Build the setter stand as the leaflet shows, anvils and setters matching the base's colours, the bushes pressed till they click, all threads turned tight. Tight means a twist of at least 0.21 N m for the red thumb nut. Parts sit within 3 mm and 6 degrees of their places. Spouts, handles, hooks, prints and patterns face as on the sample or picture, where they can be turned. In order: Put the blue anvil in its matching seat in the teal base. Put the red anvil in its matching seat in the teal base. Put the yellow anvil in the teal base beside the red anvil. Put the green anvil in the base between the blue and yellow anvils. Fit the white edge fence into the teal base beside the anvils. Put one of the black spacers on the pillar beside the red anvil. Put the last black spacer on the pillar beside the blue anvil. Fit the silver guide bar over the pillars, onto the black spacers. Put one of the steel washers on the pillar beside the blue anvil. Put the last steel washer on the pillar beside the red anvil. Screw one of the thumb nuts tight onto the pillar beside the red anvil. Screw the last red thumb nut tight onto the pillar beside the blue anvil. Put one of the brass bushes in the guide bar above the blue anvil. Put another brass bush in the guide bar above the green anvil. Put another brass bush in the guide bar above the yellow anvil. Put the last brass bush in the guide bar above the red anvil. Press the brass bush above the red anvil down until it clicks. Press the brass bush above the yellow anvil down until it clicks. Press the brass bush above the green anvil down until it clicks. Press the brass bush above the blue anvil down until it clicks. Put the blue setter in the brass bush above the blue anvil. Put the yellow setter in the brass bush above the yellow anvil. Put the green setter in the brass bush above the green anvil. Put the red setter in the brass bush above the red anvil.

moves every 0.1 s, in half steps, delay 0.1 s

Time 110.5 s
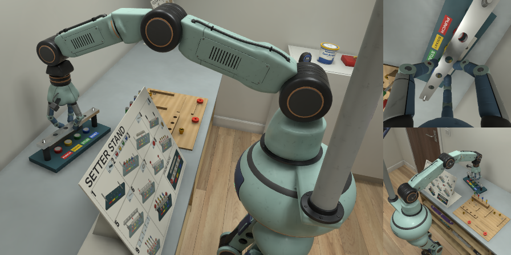C534 R411651466502600500411502546031t500472647i517511646m481512645e488558444

R500504500
hold
hold
hold
R500500500t500505498i500496499m499497499
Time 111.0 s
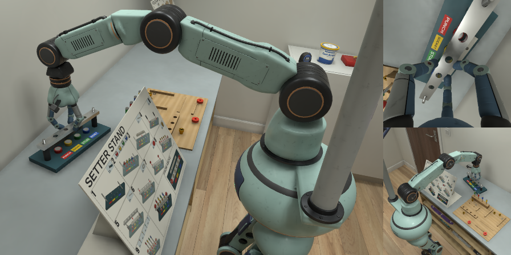C534 R411652466502600500411502546031t500472647i517511646m481512645e488558444

Rt500499500i499500500m501500500
Rt500498500i502501500m498501500
Rt500497500i504502500m496502500
Rt500492500i513506501m489505501
Rt500492500i513506501m490505501
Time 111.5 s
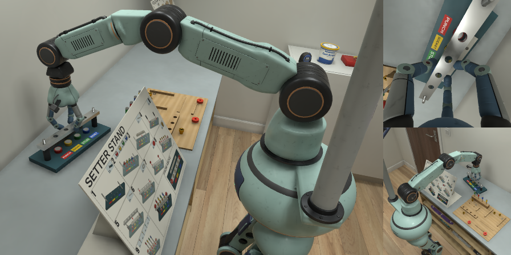C534 R411652466502600500411502546037t500468647i520513646m479514645e488558444

Rt500497500
Ri504502500m496502501
hold
hold
R500492500
R500482500
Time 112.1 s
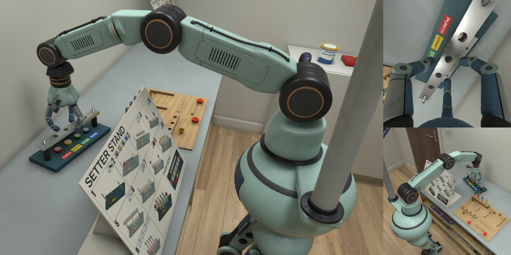C534 R411652466502600500411502546056t500464647i531518646m469518647e488558444

R502470499
R500462500
R500462500
R500470500
R500480500
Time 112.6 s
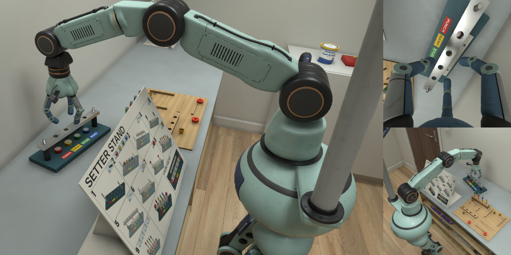C534 R411643466502600500411502546056t500464647i531518646m469518647e489554444

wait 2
R500500500
hold
Rt500504501i499500501m500499501
Rt500520502i495498503m499500505
Rt500541499i488496508m510494507
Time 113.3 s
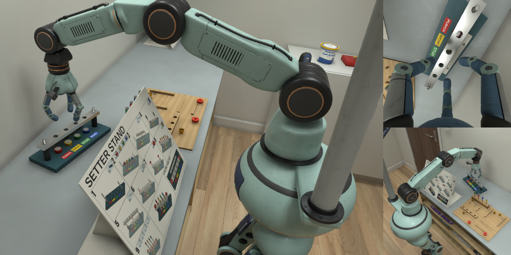C534 R411641466502600500411502546054t500466648i531518647m469518648e489552444

Rt500555488i486496507m515491507
Rt500547483i486496504m515490504
Rt500527486i491497501
Rm505497500
Rt500502499i497498499m503499499
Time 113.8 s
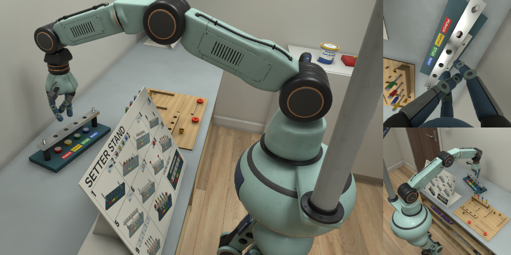C534 R411641466502600500411502546030t500529634i516514655m482509656e489553444

Rt500493504i494495491m506497492
Rt500481511i497495476m505498475
Rt500474513i500496461m501500460
Rt500478509i508501463m493504462
Rt500480508i504503478m493506476
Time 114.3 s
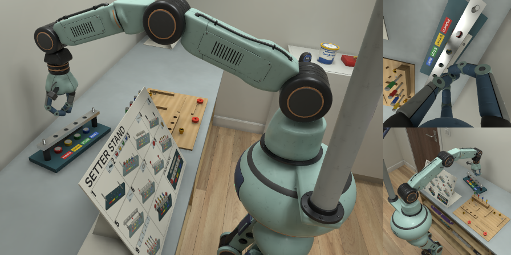C534 R411641466502600500411502546015t500519639i513505627m487504628e489553444

Rt500487506i501503487m501502487
Rt500495501i503502497m498502497
Ri502502498
R503494501500496500500m498502499
R506486504500490500500
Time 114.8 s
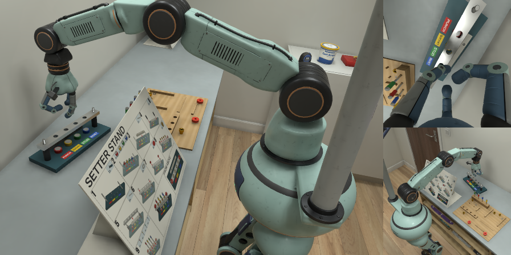C534 R411641466502600500411502545009t500501646i516509609m484509609e489553444

R513480509498482501500
R519482513497474499500
R525486515498468496500
R525490517500468496500
R527492516499468498500
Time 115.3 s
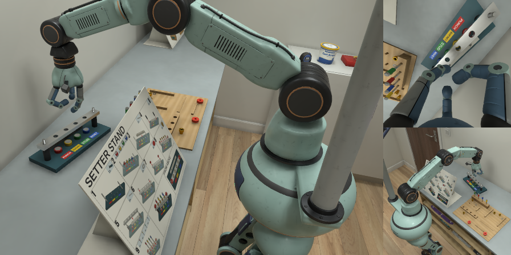C534 R416637469504600499403504524010t500500646i516510609m483510608e492547445

R527494516499468498500
R528496518500468496500
R527498516500468496500
R527498516498468496500
R527498516499468498500
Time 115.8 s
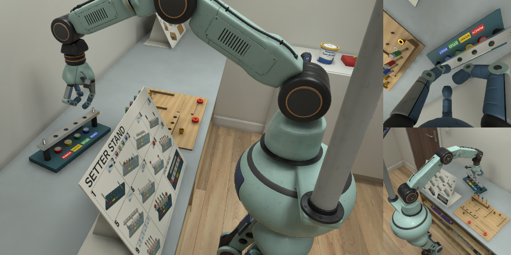C534 R423636473506600501400506496010t500500646i516510609m483510608e495540447

R528498518501468497500
R528498518501468497500
R527498516501468497500
R529500515501468497500
R527500516501470497500
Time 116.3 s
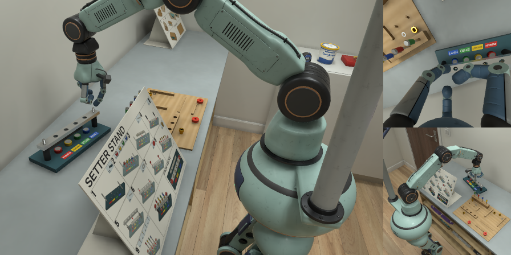C534 R430635478508600503406508466010t500500646i516510609m483510608e499535448

R528502518501470497500
R528502518501468497500
R527500516503468497500
R527500516503468497500
R527500516501468497500
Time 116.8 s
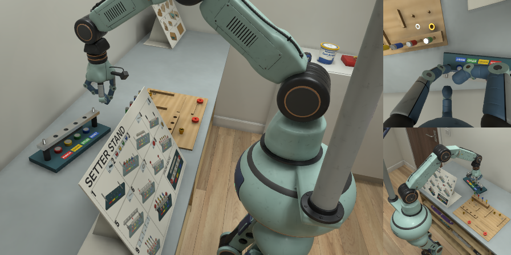C534 R439636483509599508423512437010t500500646i516510609m483510608e502530449

R530502517501468497500
R530504517501468497500
R527502516502468499500
R527504516504468498500
R529504515504468498500
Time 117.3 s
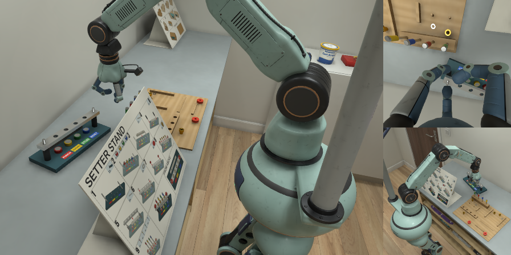C534 R447636488507599512447514417010t500500646i516510609m483510608e507525450

R530504517502468499500
R528504518502468499500
R527504516502468499500
R527506516504468498500
R527506516504468498500
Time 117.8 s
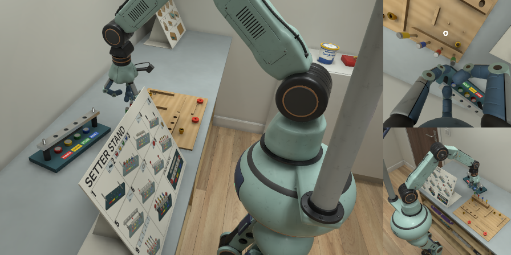C534 R454638493504599516475516405010t500500646i516510609m483510608e511520451

R526506514502472499500
R524506513502476499500
R518506511502480499500
R512504508502486499500
R506502504500492500500
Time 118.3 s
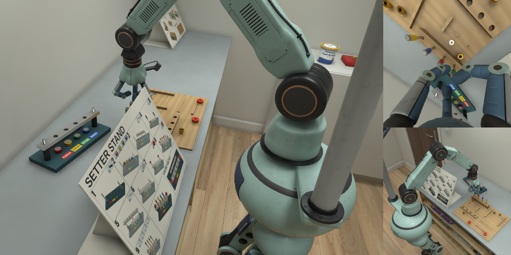C534 R461639497500598519498519402010t500500646i516510609m483510608e515518452

R503500501500496500500
R500500500
hold
hold
R503502501500496500500
R508504503500490500500
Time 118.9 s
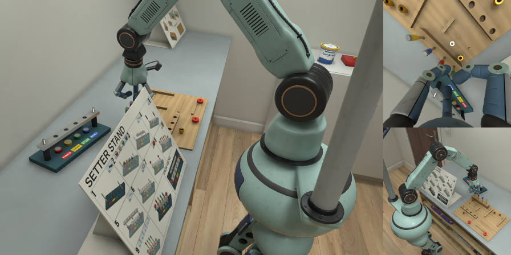C534 R461639497500598519501519402010t500500646i516510609m483510608e515517452

R514506507501486502500
R518508511503480501500
R522512514503474501500
R522516514503470501500
R521522512503468501500
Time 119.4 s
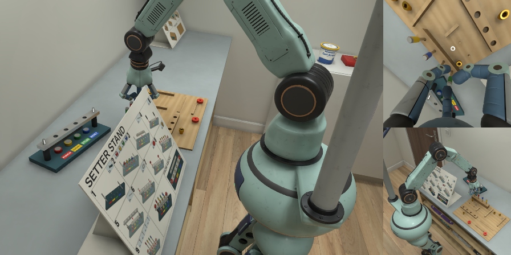C534 R465641499496598520517521404010t500500646i516510609m483510608e517516454

R518524509503468501500
R512528508502474499500
R509530505500482500500
R503526503
R501520502
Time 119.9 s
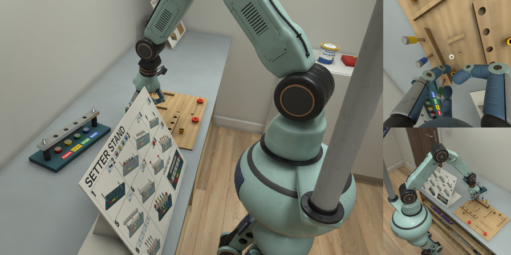C534 R469649502491598520541522411010t500500646i516510609m483510608e517518457

R500516500
R500512500
hold
R500502500
hold
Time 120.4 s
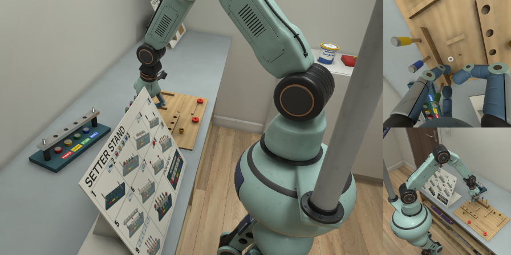C534 R469652502490598520541522412010t500500646i516510609m483510608e516520459

hold
hold
R498508501502498499500
R499518503
R497526508501500502500
R497532512
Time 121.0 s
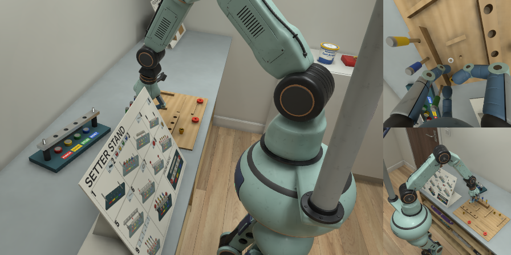C534 R469655502490597521542523412010t500500646i516510609m483510608e515522459

R497536512501498502500
R498536510
R498530505
R499526503
R500522500
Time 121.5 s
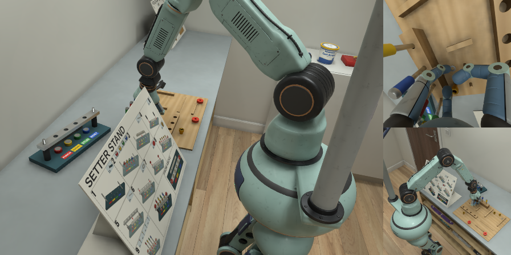C534 R468664505489597521543524413010t500500646i516510609m483510608e511528463

R502516499
hold
R500502500
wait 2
R500500496
R502502490
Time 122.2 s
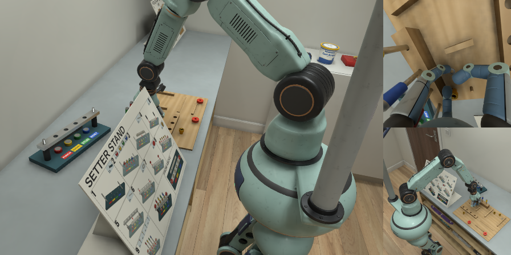C534 R468667505489597521543524413010t500500646i516510609m483510608e510531464

R503502488
R503502483
R504502480t500501500
R503502479
R505502478
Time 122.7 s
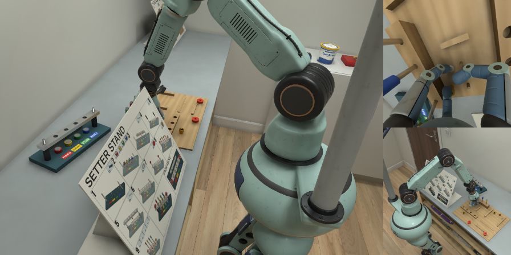C534 R469667501489597521542524413010t500499647i516510609m483510608e510530462

R505502478
R503502479t500502499
R504502480
R504502485
R504502489t500502499
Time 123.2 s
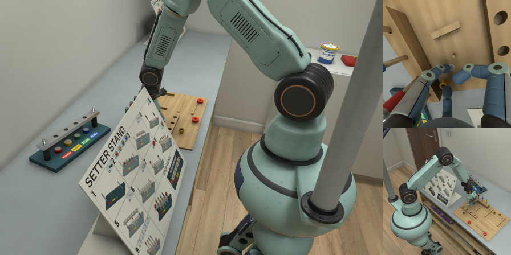C534 R470667496489597521542524413010t500499647i516510609m483510608e509528460

R502500495
R500496500
R498486501
R502478499t500499500
R506470495
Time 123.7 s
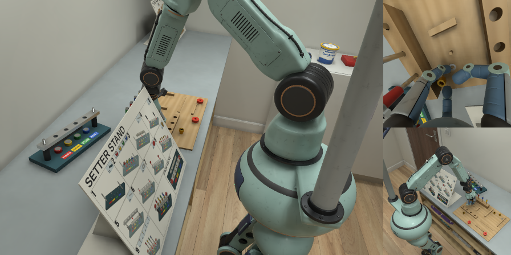C534 R470666495489597521543524413010t500501646i516510609m483510608e510527459

R507468492
R507472492
R506482493
R503492497
hold
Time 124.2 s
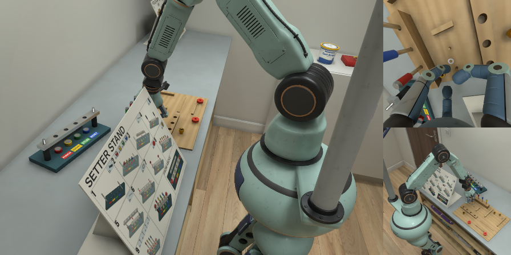C534 R472658493489597521543524413010t500500646i516510609m483510608e513521456

hold
R500488500
R500476500500502500500
R500468500500508500500
R501468502500516500500
